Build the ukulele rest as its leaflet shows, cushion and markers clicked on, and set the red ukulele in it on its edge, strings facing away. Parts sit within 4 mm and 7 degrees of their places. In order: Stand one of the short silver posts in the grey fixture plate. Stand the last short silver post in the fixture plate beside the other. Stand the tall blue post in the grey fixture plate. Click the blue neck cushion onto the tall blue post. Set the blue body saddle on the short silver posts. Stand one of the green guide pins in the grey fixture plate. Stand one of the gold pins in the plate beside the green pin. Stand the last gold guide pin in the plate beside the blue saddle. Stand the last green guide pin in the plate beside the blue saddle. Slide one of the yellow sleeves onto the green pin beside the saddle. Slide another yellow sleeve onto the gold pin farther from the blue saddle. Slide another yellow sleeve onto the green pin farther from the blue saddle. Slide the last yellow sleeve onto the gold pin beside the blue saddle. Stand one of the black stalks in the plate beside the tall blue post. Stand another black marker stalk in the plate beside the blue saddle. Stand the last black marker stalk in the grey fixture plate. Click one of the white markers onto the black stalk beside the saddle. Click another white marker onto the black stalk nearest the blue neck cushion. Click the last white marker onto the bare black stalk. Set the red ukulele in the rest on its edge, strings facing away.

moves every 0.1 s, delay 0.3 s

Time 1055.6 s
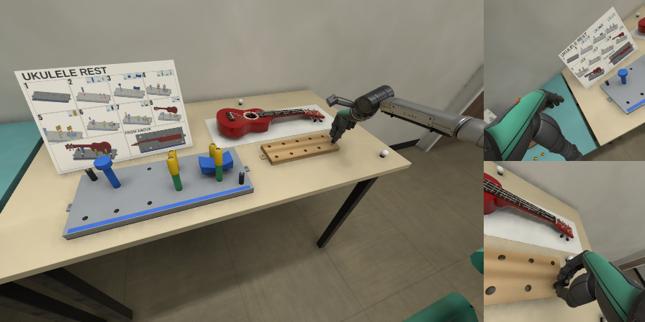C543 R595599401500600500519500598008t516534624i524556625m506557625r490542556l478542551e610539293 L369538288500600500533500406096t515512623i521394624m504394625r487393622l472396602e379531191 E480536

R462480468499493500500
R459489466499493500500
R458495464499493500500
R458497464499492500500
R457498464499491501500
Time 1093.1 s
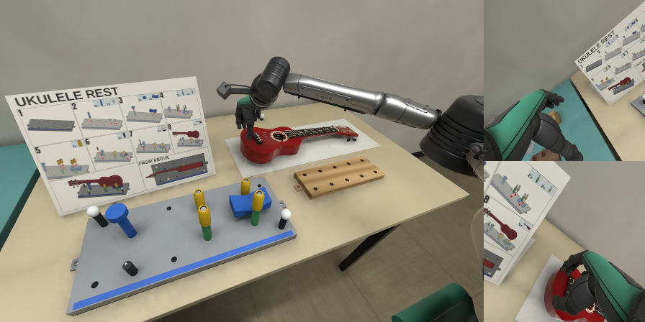C543 R512585383500600500472500596048t514515624i523578626m506578626r490541566l479539559e589539310 L370538288500600500533500406096t515512623i521394624m504394625r487393622l472396602e379531191 E480536

R508501510
R503499503
R500499500501500500500
hold
hold
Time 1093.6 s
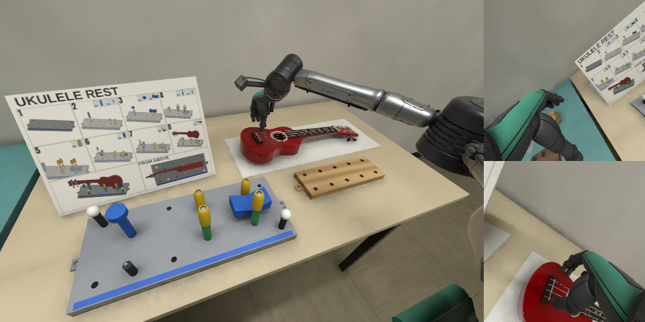C543 R520586393501600500478500597048t514515624i523578626m506578626r490541566l479539559e588539311 L370538288500600500533500406096t515512623i521394624m504394625r487393622l472396602e379531191 E480536

B500495505
B499485513
R502500500 B498474522
B498465530
B499458537
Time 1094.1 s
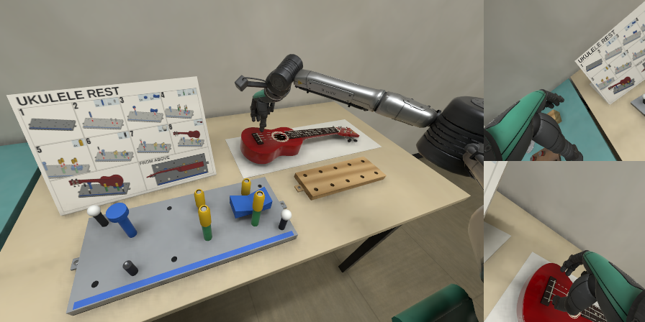C543 R521586393501600501478499597048t514515624i523578626m506578626r490541566l479539559e590539311 L370539288501600500533500406096t515512623i521394624m504394625r487393622l472396602e380531191 E480536

B499451543
B498447547
B498444549
B498444549
B499445548
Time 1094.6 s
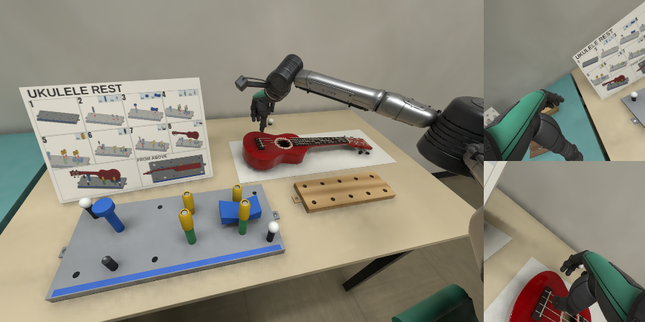C543 R520586393501600501478499597048t514515624i523578626m506578626r490541566l479539559e589539311 L370538288500600500533500406096t515512623i521394624m504394625r487393622l472396602e379531191 E480536

B499449545
B498455540
B498464532
B499472524
B499482516
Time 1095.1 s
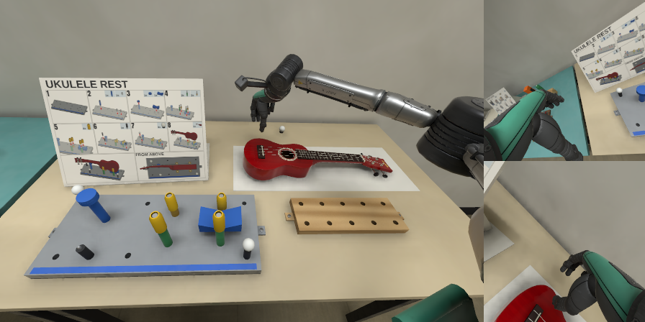C543 R520586393500600501478500597048t514515624i523578626m506578626r490541566l479539559e588539310 L369538288500600500533500406096t515512623i521394624m504394625r487393622l472396602e378531191 E480536

hold
hold
hold
hold
hold
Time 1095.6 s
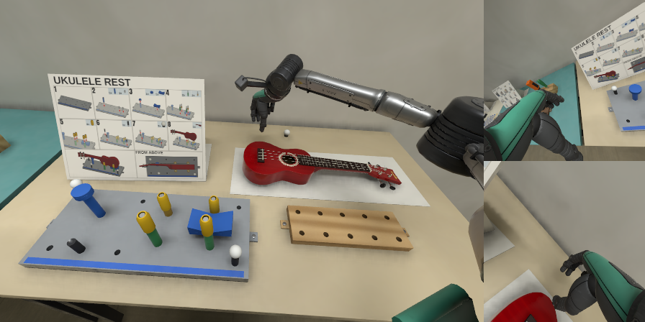C543 R520586393501600501478499597048t514515624i523578626m506578626r490541566l479539559e589539311 L370538288500600500533500406096t515512623i521394624m504394625r487393622l472396602e379531191 E480536

hold
hold
hold
R507502505500501500500
R516505512500503500500
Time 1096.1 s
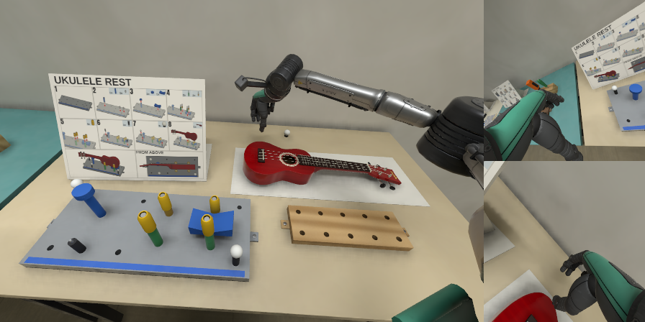C543 R520586393501600501478499597048t514515624i523578626m506578626r490541566l479539559e588539310 L369538288500600500533500406096t515512623i521394624m504394625r487393622l472396602e379531191 E480536

R525509519500505500500
R530511523500506500500
R533512526500508500500
R535513527500509500500
R535514527500509500500
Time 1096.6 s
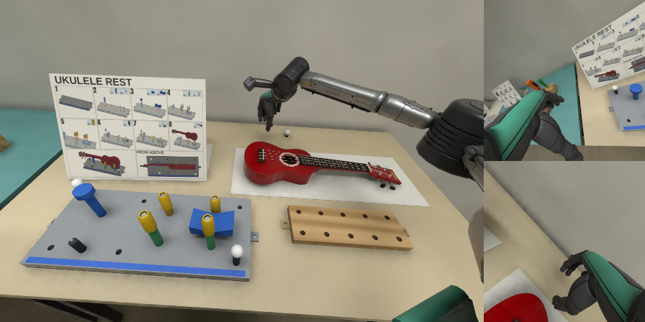C543 R532590402501600500486500599048t515515624i523578626m506578626r490541566l479539559e589540310 L369538288500600500533500406096t515512623i521394624m504394625r487393622l472396602e379531191 E480536

R534515527501509500500
R532518524501508500500
R527520521501507500500
R518519514501505500500
R509516507
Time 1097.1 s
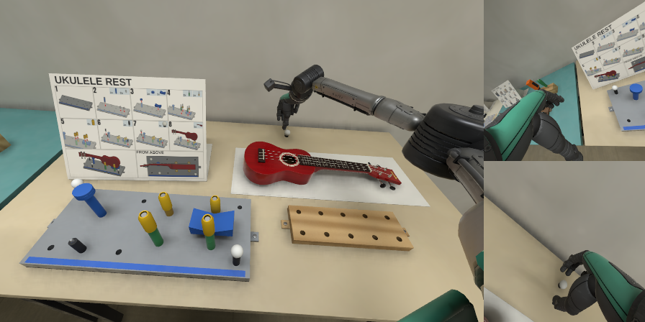C543 R550599416500600499502501600048t515515624i523578626m506578626r490541566l479539559e584543313 L370538288500600500533500406096t515512623i521394624m504394625r487393622l472396602e379531191 E480536

R504510503
hold
hold
hold
R500507502t500505500i500494500m500494500
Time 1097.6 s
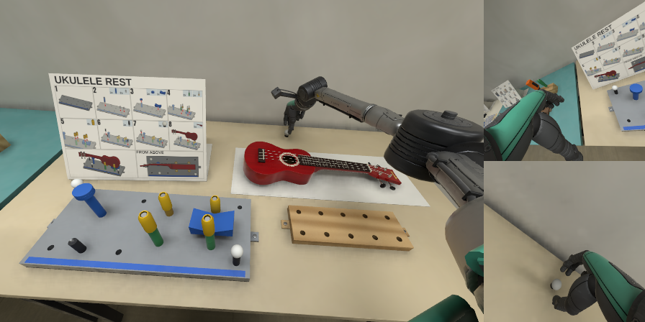C543 R554605419500600500504500600048t515515624i523578626m506578626r490541566l479539559e579546314 L370538288500600500533500406096t515512623i521394624m504394625r487393622l472396602e379531191 E480536

R501514503
R501515502t500505500i500493500m500494500
R501512501t500505500i500493500m500494500
R500507500t500504500i500493500m500494500
Rt500504500i500493500m500494500
Rt500505500i500493500m500494500
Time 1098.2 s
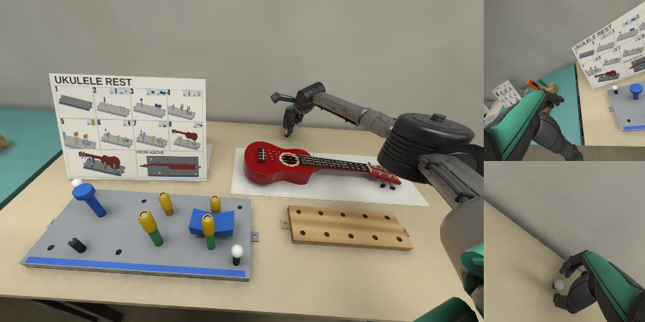C543 R555611420500600500505500600035t515521625i523571626m506571626r490541566l479539559e577549314 L370538288500600500533500406096t515512623i521394624m504394625r487393622l472396602e379531191 E480536

Rt500505500i500493500m500494500
Rt500505500i500493500m500494500
R500500500t500505499i500493499m500494499
Ri500496499m500498499
Rt501512497i499494498m500496498r500500498l500500498
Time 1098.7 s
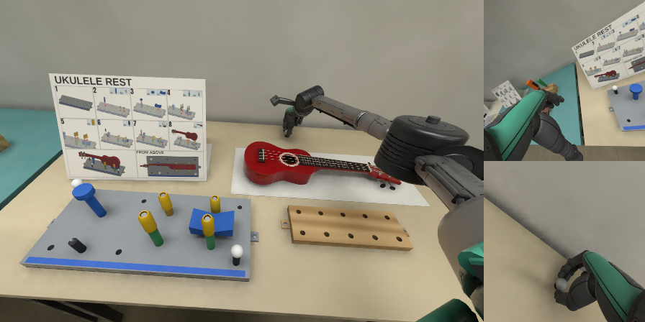C543 R555611420500600500504500600021t515526625i523561626m506562626r490541566l479539559e576549314 L370538288500600500533500406096t515512623i521394624m504394625r487393622l472396602e379531191 E480536

Rt502519494i498492496m499493496r500500497
Rt503521494i498491496m499492496l501500497
Rt503521494i498490496m499490496r500500497
Rt502520494r500500497l501501497
hold
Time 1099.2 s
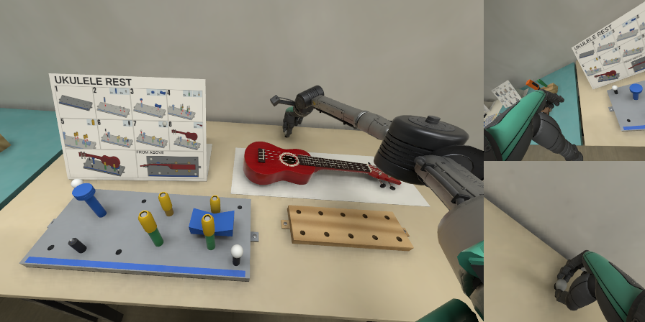C543 R555611420500600500505500600017t515528624i524559626m506560625r490541564l479539558e576549314 L370538288500600500533500406096t515512623i521394624m504394625r487393622l472396602e379531191 E480536

Ri498489496r500500497l500500498
R500498500l500500498
R500488500r500501497l500500498
R500476499
R496463495500499500500
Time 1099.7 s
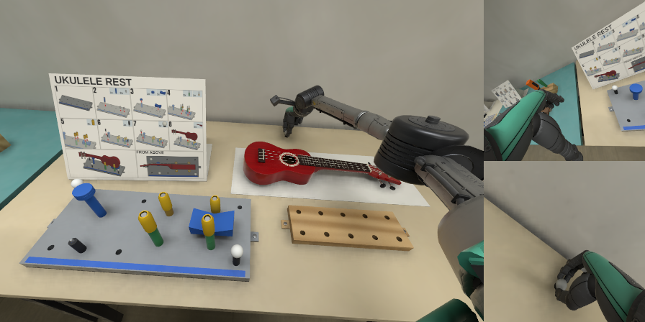C543 R555611420500600500505500600016t515528624i524559625m506560625r490540560l479540554e576549314 L370538288500600500533500406096t515512623i521394624m504394625r487393622l472396602e379531191 E480536

R490456489499497500500r499501498l500501499
R482460479499494500500
R475469469500493500500
R470481463500492500500
R466489460499492500500r500501499l500501499
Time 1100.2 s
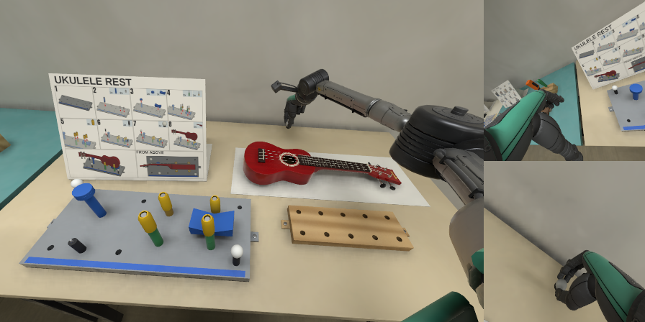C543 R550593415500600500500500600016t515528624i523558625m506560625r490542557l479541552e585542312 L369538288500600500533500406096t515512623i521394624m504394625r487393622l472396602e379531191 E480536

R465494458498491500500
R465496458499490501500
R465497458499490501500
R465497458499490500500
R465496459499489500500e502496499
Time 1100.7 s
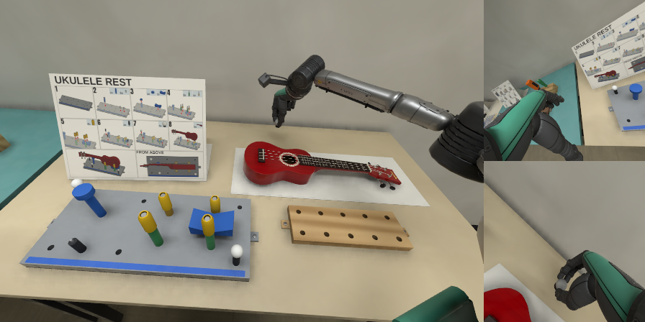C543 R535587396501600501486499599016t515528624i523558625m506560625r490543556l478542551e595540307 L369538288500600500533500406096t515512623i521394624m504394625r487393622l472396602e379531191 E480536

R465496459499489500500
R464497460499489500500
R463497461499488501500
R462496461499488501500
R462496462499489500500
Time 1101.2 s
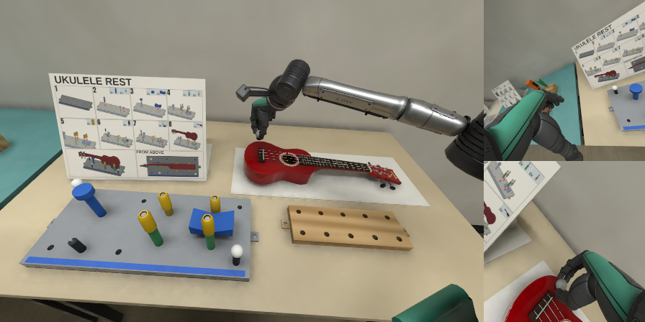C543 R515585374501600501468499595016t515528624i523558625m506560625r490543556l478542551e596539306 L370538288500600500533500406096t515512623i521394624m504394625r487393622l472396602e379531191 E480536

R461496463499489500500
R461496463499488500500
R461495464499488500500
R460495465500488500500e475496512
R459496466500489500500
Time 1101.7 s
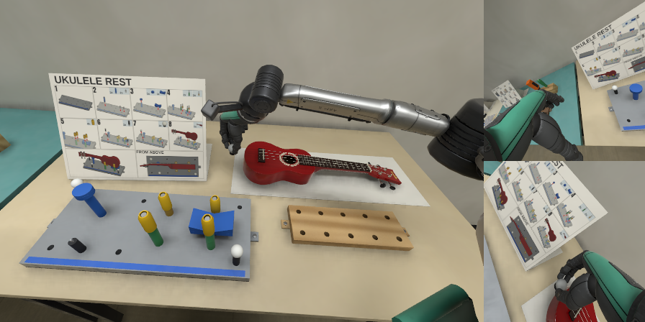C543 R494583354500600500448500586016t515528624i523558625m506560625r490543556l478542551e589539310 L370538288500600500533500406096t515512623i521394624m504394625r487393622l472396602e379531191 E480536

R459496467500489501500
R458496468499489501500
R458496468499489500500
R457496469500489500500
R457496469500490501500
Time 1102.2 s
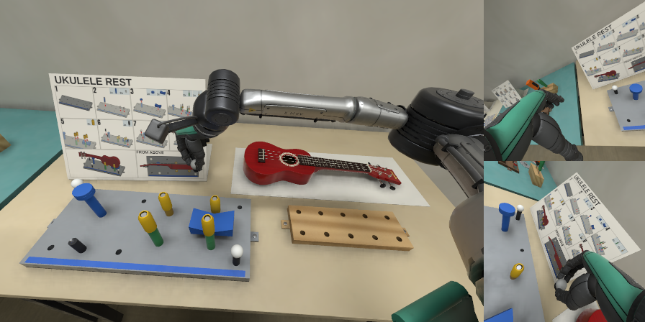C543 R472581335500600500431500572016t515528624i523558625m506560625r490543556l478542551e573538317 L370538288500600500533500406096t515512623i521394624m504394625r487393622l472396602e379531191 E480536

R457496469500490501500
R457496470500490501500
R457496470500491500500
R456496470500491500500
R456501470500492501500
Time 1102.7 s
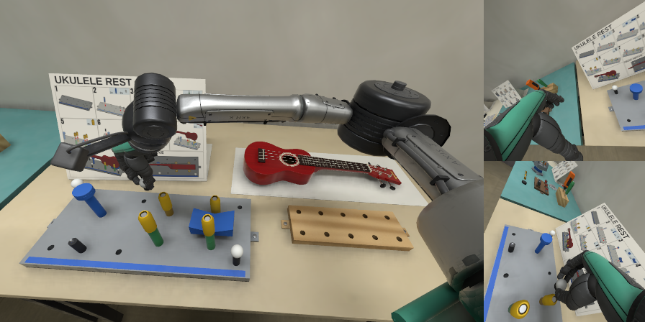C543 R448579318501600500418501557016t515528624i523558625m506560625r490543556l478542551e550538319 L370538288500600500533500406096t515512623i521394624m504394625r487393622l472396602e379531191 E480536

R459508472500492501500
R466520476500493501500
R474530482500494501500
R485530489
R494524496500499501500
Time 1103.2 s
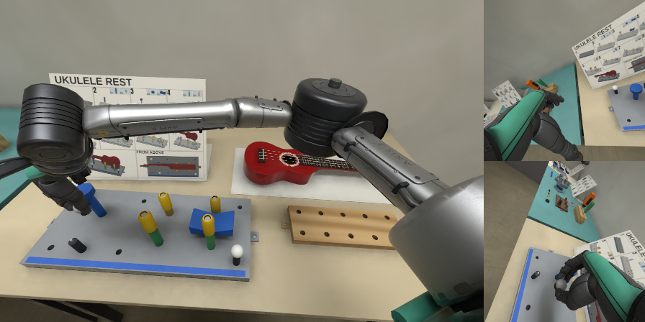C543 R425581303501600499410501543016t515528624i523558625m506560625r490543556l478542551e528538314 L370538288500600500533500406096t515512623i521394624m504394625r487393622l472396602e379531191 E480536

R500514500
R501505501
hold
hold
R500500499501500501500
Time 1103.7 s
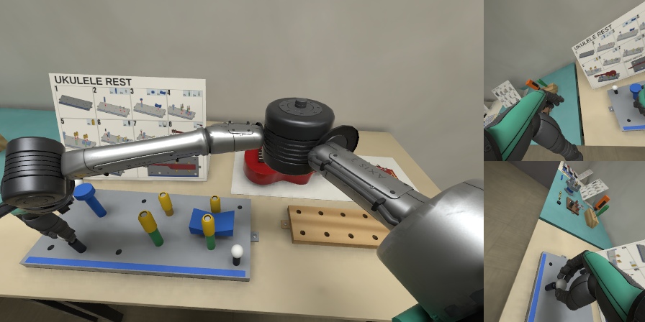C543 R419593299501600499408501539016t515528624i523558625m506560625r490543556l478542551e524543312 L370538288500600500533500406096t515512623i521394624m504394625r487393622l472396602e379531191 E480536

R499499498503500501500
R498499498504500501500
R497499498504500501500
R498501498504500501500
R499503498
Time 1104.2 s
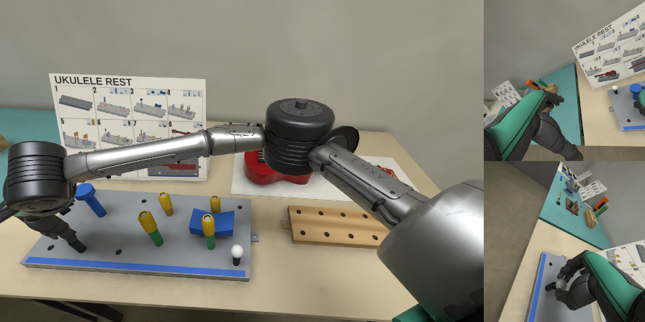C543 R418592298500600502408499539016t515528624i523558625m506560625r490543556l478542551e523543312 L370538288500600500533500406096t515512623i521394624m504394625r487393622l472396602e379531191 E480536

R500505500
R501505500
R501505500
R500505500
R500504500
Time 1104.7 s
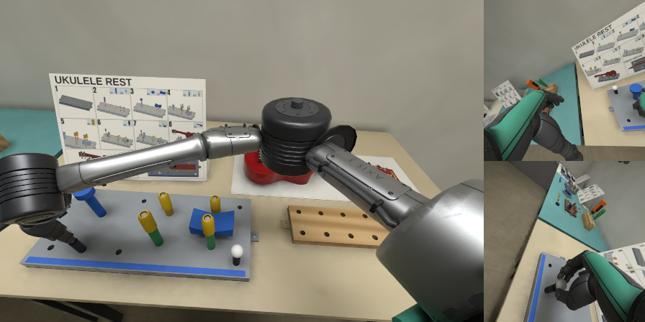C543 R418594298499600507408496539016t515528624i523558625m506560625r490543556l478542551e523543312 L370538288500600500533500406096t515512623i521394624m504394625r487393622l472396602e379531191 E480536

R500504499
R500504500
hold
R500504500
hold
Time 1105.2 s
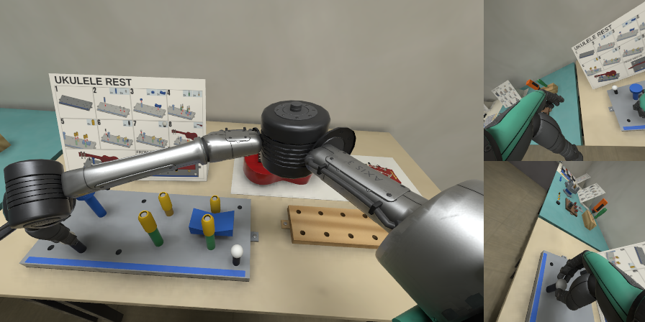C543 R418596298498600507408496539016t514528624i523558625m506560625r490543556l478542551e522544312 L369538288500600500533500406096t515512623i521394624m504394625r487393622l472396602e379531191 E480536

hold
R500503500t501510498i499495499m500495498
Rt501500500i500499500m500499500
R500502500t500499500i500501500m500501500
R501500500t500499500i500502500m500502500
R501491500t500499500i500503500m500503500
R501479501500501500500t500498500i500503500m500503500
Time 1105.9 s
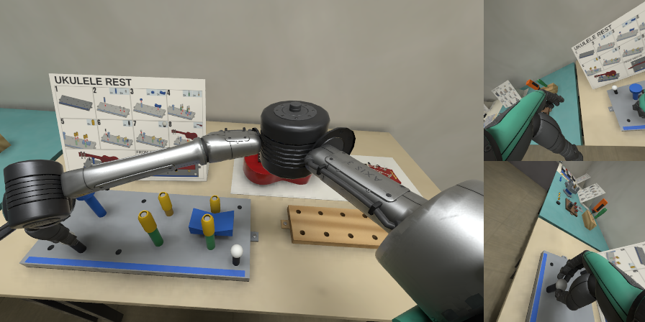C543 R418596298499600506408496539019t514526624i524559626m506561626r490543556l478542551e522544312 L369538288500600500533500406096t515512623i521394624m504394625r487393622l472396602e379531191 E480536

R504471503500506500500t500492500i500511500m500510500r500499504l500499503
R508470505500512500500t501488500i500516500m500514500r500499503
R513474507500516500500t501484500i500519500m500518500r500498507l501498506
R517481510500519500500t501483500i500518500m500518500r500499504l500499504
R519487512500519499500t500489500l500500503
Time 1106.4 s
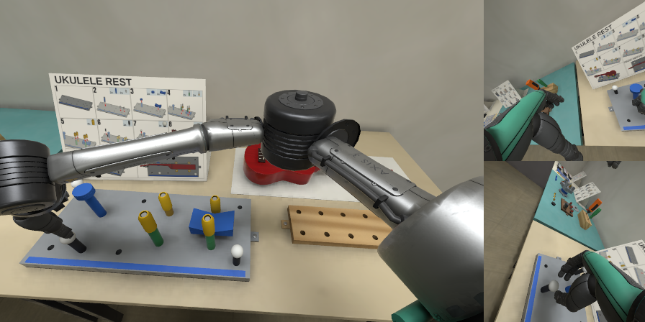C543 R419585299499600506412496548035t514520624i524570626m506571626r490542558l478541553e523538312 L370538288500600500533500406096t515512623i521394624m504394625r487393622l472396602e379531191 E480536

R520492513500519499500t500495500r500500502l500500502e507497503
R521496512500519499500r500500502e507500503
R521499512500519499500r500500502
R519500512500519500500r500500502l501500501
R518501512500519500500r500500502
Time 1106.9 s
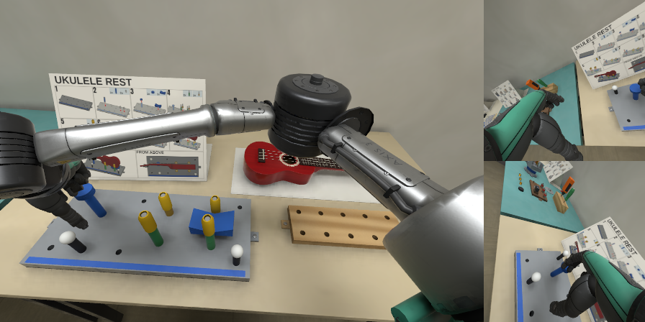C543 R431579306501600506437496577068t515505625i524588626m506588626r490541564l478540558e526535314 L370538288500600500533500406096t515512623i521394624m504394625r487393622l472396602e379531191 E480536

R518502511500519499500
R519502511499519499500l500499501
R518502510499519499500
R517502510500519499500e500497500
R517503510500519499500e501487500
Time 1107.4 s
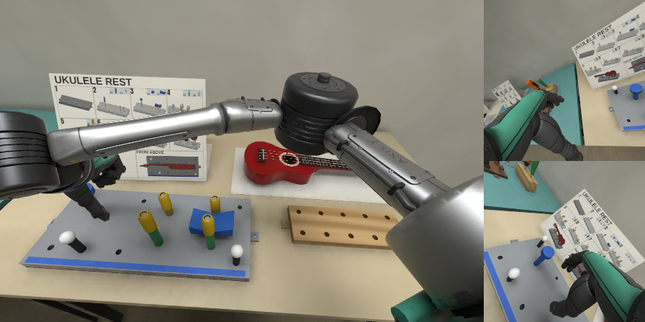C543 R440579311503600504465497594068t515505625i524588626m506588626r490541566l479540559e529535315 L370538288500600500533500406096t515512623i521394624m504394625r487393622l472396602e379531191 E480536

R517502510500519500500e500479499
R516501510500519500500e500477498
R516501510500519499500e499478497
R516501509500519499500e498478496
R516502509500519500500e498481496
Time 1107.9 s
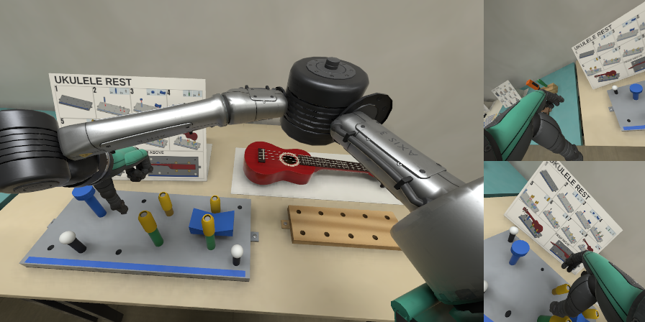C543 R450581317503600503500497600068t515505625i524588626m506588626r490541566l478539560e530528315 L369538288500600500533500406096t515512623i521394624m504394625r487393622l472396602e379531191 E480536

R516502509500519500500e499486497
R516501510500519500500e499488497
R515501509500519499500e499490497
R515501509500519499500e499487496
R515502509500519500500e501492498
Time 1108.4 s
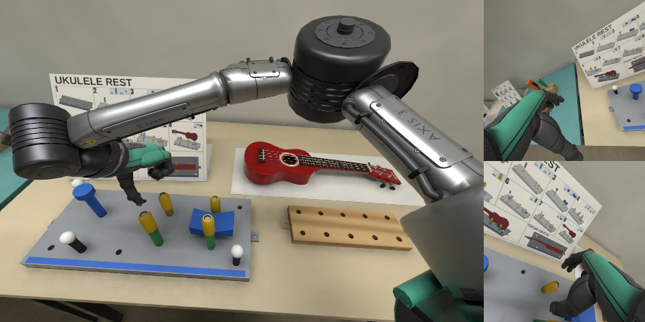C543 R458582322504600501536498593068t515505625i524588626m506588626r490541566l478539560e530519313 L370538288500600500533500406096t515512623i521394624m504394625r487393622l472396602e379531191 E480536

R515501509500519500500e501494499
R516501509500519500500e500493499
R515502509500519500500e501497500
R515500509500519500500
R516502508500518499500e502500501
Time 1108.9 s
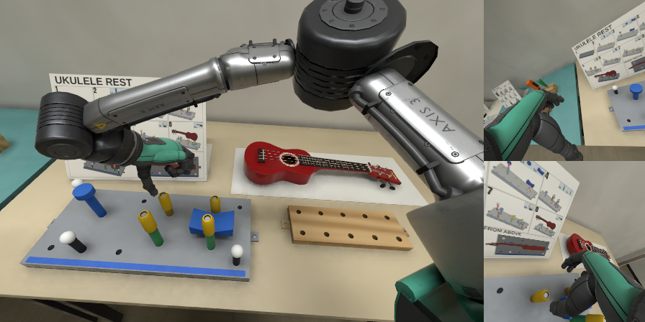C543 R467583327503600500569498572068t515505625i524588626m506588626r490541566l478539560e530514312 L370538288500600500533500406096t515512623i521394624m504394625r487393622l472396602e379531191 E480536

R515501509500518500500e501494498 Le500499500
R515501509500519500500e503497500
R515502509500519500500e504504503
R515502508500519500500e505506504
R516502508500519500500e507505504
